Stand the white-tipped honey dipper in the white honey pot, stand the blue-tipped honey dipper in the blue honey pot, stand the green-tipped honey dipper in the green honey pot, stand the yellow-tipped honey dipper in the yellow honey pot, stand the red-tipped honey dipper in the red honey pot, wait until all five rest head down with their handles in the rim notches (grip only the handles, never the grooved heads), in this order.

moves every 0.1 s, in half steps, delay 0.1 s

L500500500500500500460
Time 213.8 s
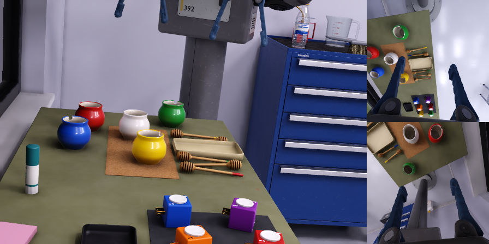C516 R476541645500600500402500519124e402493680 L544545611500600500598500481124e626489627

R506498503 L498504497500500500460
R514496508 L496512489500500500460
R539492520 L492532473500496500500
R568484535500498500500 L487558452500490500460
R599478550500494500500 L484578438499472503460
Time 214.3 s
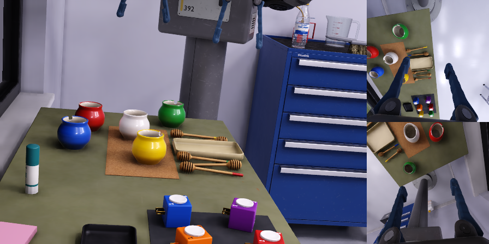C516 R480540647500600500402500520124e406492677 L543549608500600500598500482084e624491626

R615474562502488499500 L481588433500450504460
R612476561502488499500 L481586433499430507460
R597480554502488499500e581494443 L479580434500420509460
R570486539 L478574432500416509500
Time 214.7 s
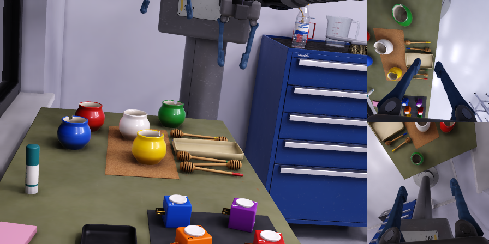C516 R499536657500600500401500514124e420489666 L540563597498600501599502512034e620501623

R545490523 L479572429500414509500
R522496511 L476570424502416508500
L473570419503416510500
L472568413503418510500
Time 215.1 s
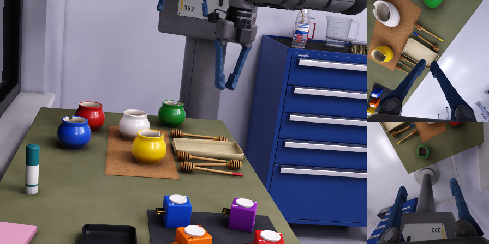C516 R506534661500600500401500511124e425489663 L536575585493600500581505558015e615511620

L467566408505418509500
L467564408505420509500
L467564408505418509500
L468564410507420508500
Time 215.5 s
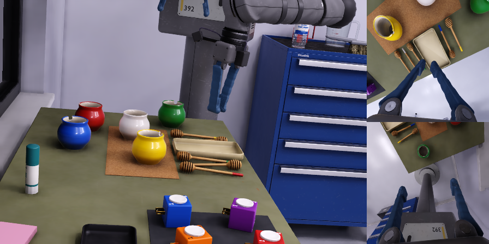C516 R506534661500600500401500511124e425489663 L531587569488599500545505589015e605520618

L469562412508420509500
L472558422507430508500
L477556435504442507500
L484544454502460503500
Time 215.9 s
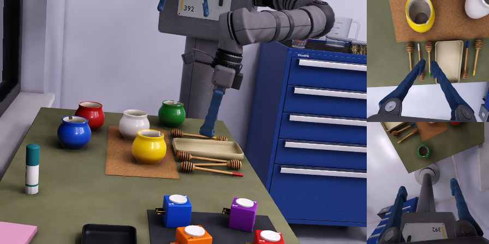C516 R506534661500600501401500511124e425489663 L526597555484599500502501600015e591527617

L489532472
L495516487498490501500
hold
hold
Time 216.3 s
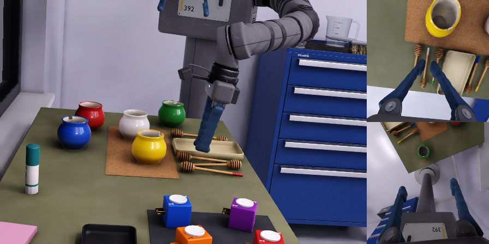C516 R506534661500600501401500511124e425489663 L524603551483599498488500599015e586529617

hold
L500510500
L500522500
L500536500
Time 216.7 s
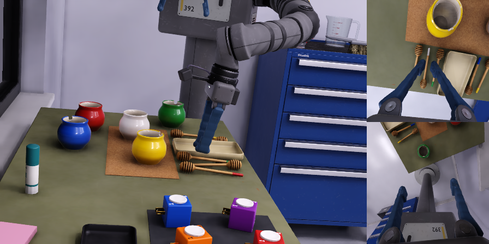C516 R506534661500600501401500511124e425489663 L524604551483599498488500599015e586530617

L500542500
L500542500
L500538500
L499528498
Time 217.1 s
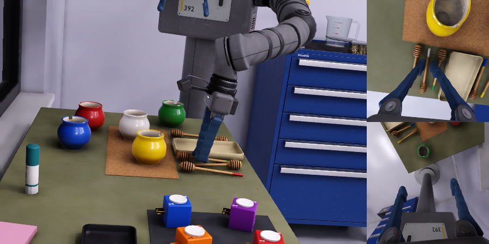C516 R506534661500600501401500511124e425489663 L524611551483599498488500599015e584533618

L500520500
hold
L500506500
hold
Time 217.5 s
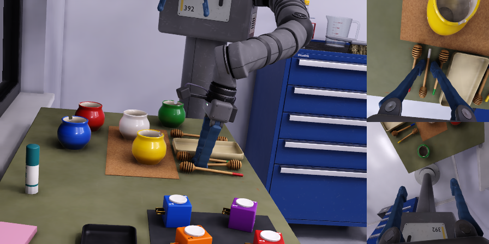C516 R506534661500600501401500511124e425489663 L524613550483599498488500599015e583534618

L500506500500500500493
hold
hold
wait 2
L498504501500500500497
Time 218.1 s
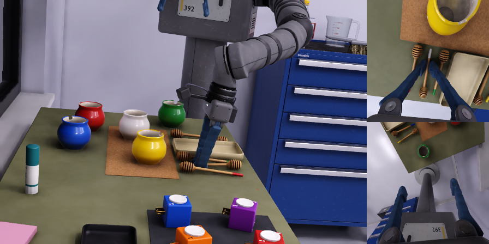C516 R506534661500600501401500511124e425489663 L524614550483599498488500599006e583534619

hold
hold
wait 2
L499492503
L497478506e515498498
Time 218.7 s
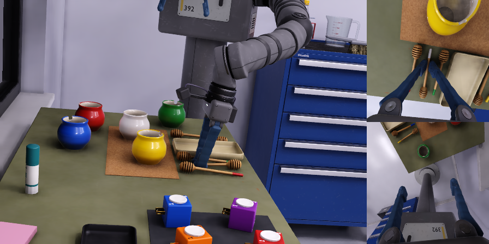C516 R506534661500600501401500511124e425489663 L524614551483599498488500599005e583534619

L485450527500502504500
L469424552503502510500
L449410577506504524500
L430410596510504538500
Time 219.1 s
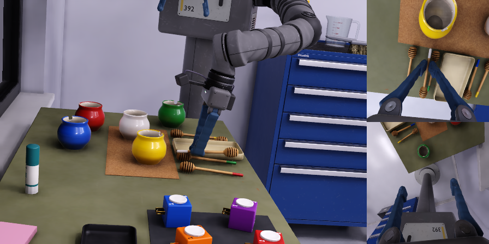C516 R506534661500600501401500511124e425489663 L519603558478597499489499599005e592532618

L416416604513506552500
L406418603515508560500
L396420597515508563500
L387420589514508566500
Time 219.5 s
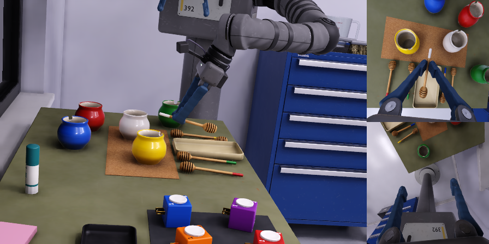C516 R506534661500600501401500511124e425489663 L504589575449586507495489599005e604538621

L380422576515508567500e496580530
L376424565515508567500
L376432553513508568500
L384442542512506567500
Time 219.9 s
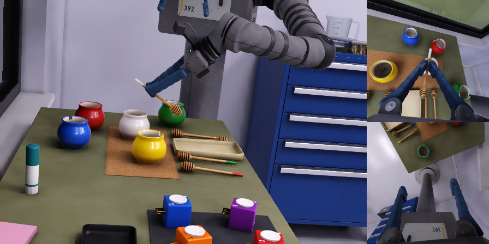C516 R506534661500600501401500511124e425489663 L483576587421560516505481598005e601551626

L402460530512504558500
L423478518510502547500
L450494509506502531500
L475504505
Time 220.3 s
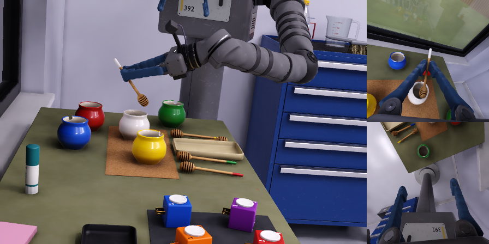C516 R506534661500600501401500511124e425489663 L469571591408534521514478597005e592562631

hold
L497504502
hold
hold
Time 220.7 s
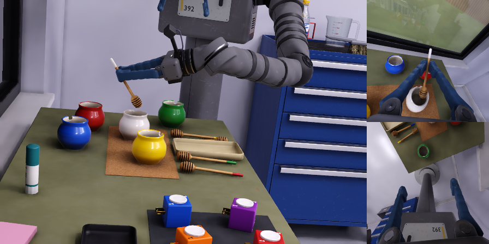C516 R506534661500600501401500511124e425489663 L468572592407531521514478597005e591563632

hold
L500510500
L502524499
L503544501
L504556500
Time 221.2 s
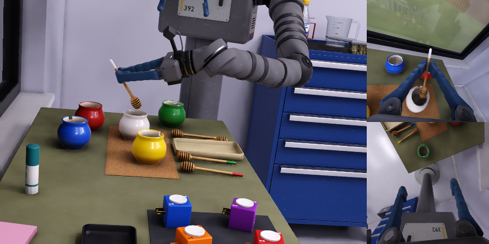C516 R506534661500600501401500511124e425489663 L468574592407531521514479597005e591564633

L504564500
L504564500
L503556501
L502546503
